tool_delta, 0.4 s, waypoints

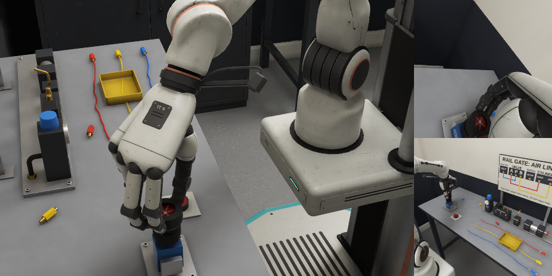R -66 657 719, -1 100 0, -53 0 -85, 46, tips 22 32 176, 34 100 178, 9 100 178, -14 61 80, -31 59 72. Camera 786, 0 59 81, 100 0 0

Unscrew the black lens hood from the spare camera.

R499499500500501454485t500517496i499489498m500491497r500500500l501499500
